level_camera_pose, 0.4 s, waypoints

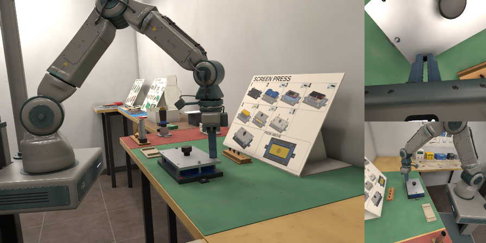R 75 223 806, 1 100 0, 12 -1 99, 7. Base. Camera 283, -1 16 99, 100 6 0
R519556452501600500512499599007 B500500500

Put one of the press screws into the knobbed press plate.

R519556452500600501588499548000 B501500499
